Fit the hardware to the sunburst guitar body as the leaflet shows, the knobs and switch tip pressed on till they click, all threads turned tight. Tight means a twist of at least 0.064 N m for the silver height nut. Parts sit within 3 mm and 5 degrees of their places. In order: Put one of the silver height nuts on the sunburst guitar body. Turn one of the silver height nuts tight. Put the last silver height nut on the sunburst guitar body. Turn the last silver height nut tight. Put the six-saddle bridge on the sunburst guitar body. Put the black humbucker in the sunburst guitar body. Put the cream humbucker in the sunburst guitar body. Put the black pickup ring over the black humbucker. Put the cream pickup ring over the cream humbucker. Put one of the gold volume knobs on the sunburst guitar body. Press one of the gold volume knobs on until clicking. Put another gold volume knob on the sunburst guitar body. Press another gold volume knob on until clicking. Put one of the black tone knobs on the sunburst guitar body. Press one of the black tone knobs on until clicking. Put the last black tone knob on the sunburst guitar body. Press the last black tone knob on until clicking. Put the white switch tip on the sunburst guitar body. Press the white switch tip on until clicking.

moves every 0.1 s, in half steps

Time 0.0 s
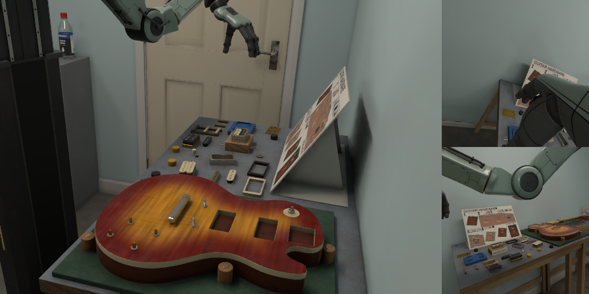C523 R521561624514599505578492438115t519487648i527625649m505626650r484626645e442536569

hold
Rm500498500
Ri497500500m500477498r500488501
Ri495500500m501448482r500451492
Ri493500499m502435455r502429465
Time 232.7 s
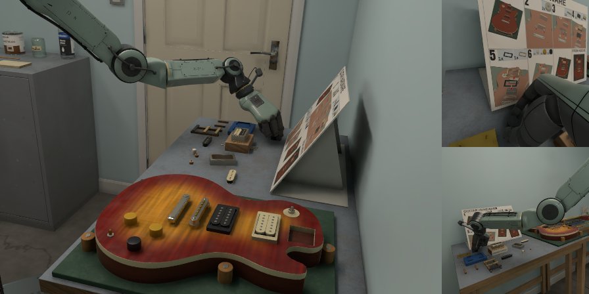C523 R551620566536591521551500414013t520533649i520578650m508552590r486549580e434561541

Ri501495500
Rt499504500i500495500
Rt499502499i500497499
Rt500508498i501492498m500500497r500500498
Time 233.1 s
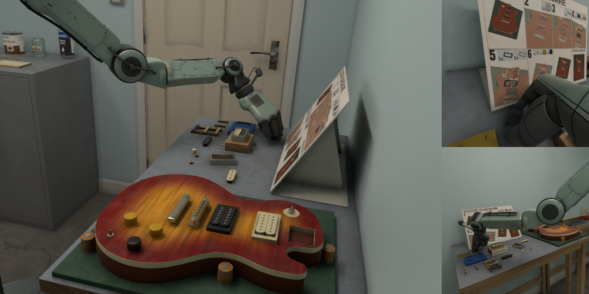C523 R551620566536591521551500414010t520534649i521575651m508552590r486549580e434561541

Rt501514496i502487496m500499496r500500496
Rt501516496i502486496
Rt501517495i502486495m500500496r500500496
Rt500515496i502487496m500500496r500500497
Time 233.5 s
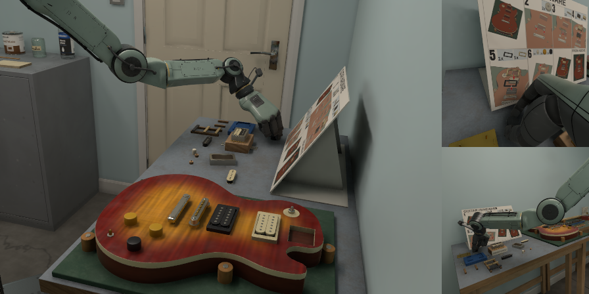C523 R551620566536591521551500414008t520536649i521574650m508552585r486549576e434561541

Rt500513497i502489497m500500496r500500497
Rt500508498i501493498m500500496r500501497
Rt500510498i501492498m500500496r500501497
R498498499t500512497i501489497m500500496r500501497
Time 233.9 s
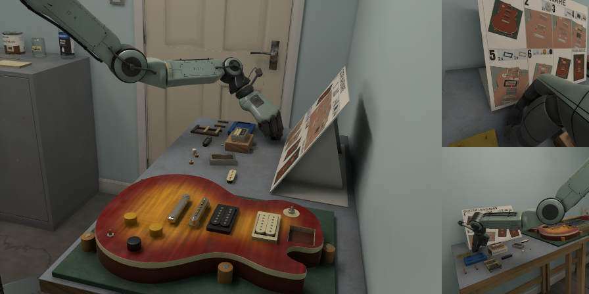C523 R551620566536591521551500414008t520536649i521574650m508552581r486549572e434561541

R492490497t500510497i501490497m500500497r500501497
R484478484500502500500t500507498i501493498m500501497r500501497
R477466467r500501498
R466464444498504499500t501508498m500502499r500501499
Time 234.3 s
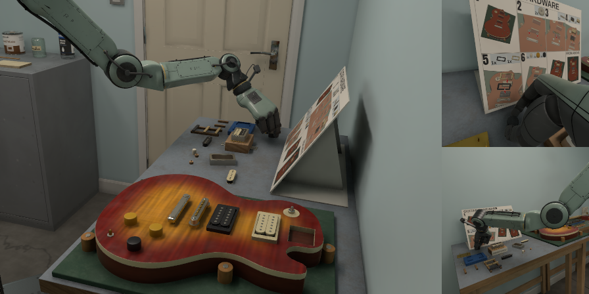C523 R548617563536591521550500413009t519536648i521574650m508553577r486551568e430565538

R460464422497508498500t501510498i501491498
R457466405495510497500t501512497i502488496
R452470395492510497500t501513497i502487496
R447474389491512499500t502514496i503485495
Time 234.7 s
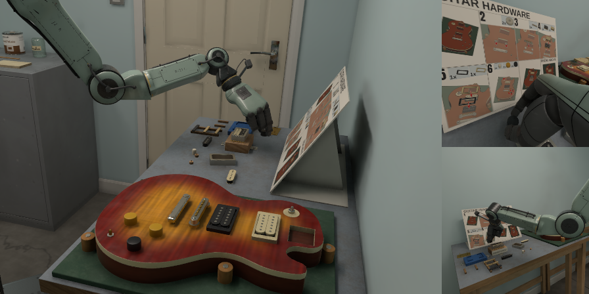C523 R537608542540591515544496410009t520536648i521574650m508554576r486551568e419575529

R445478387491514499500t502515496
R445480387491514499500
R443482386490516500500
R443486386490516500500
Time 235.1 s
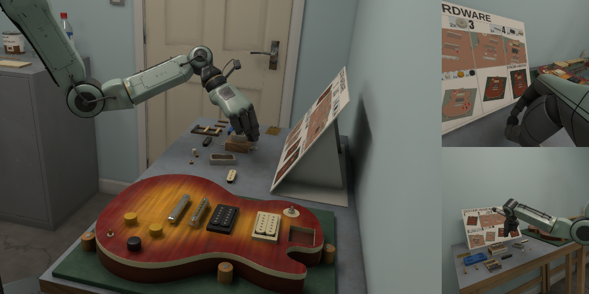C523 R525603517541591505535490407009t520536648i522574650m508554576r486551568e407582520

R443488386492516501500
R441488387493516503500
R441488387495514504500
R441488387495514504500
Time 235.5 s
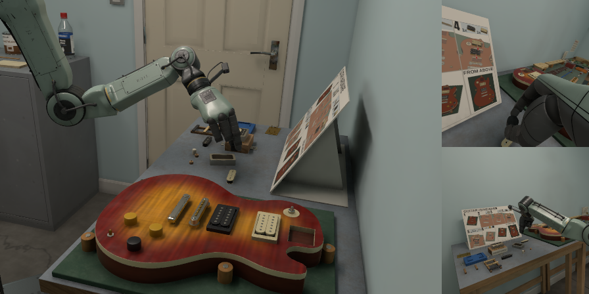C523 R513601494541591498526486404009t520536648i522574650m508554576r486551568e397586513

R441490387493516503500
R441492389494516501500
R439492388494516501500
R439494388495516504500
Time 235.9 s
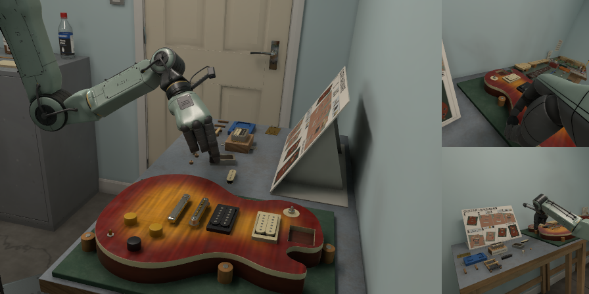C523 R497598466538592490514483402009t520536648i522574650m508554576r486551568e389588508

R438494390495514504500
R435494388499512502500
R435494388503510500500
R434496392506508499500
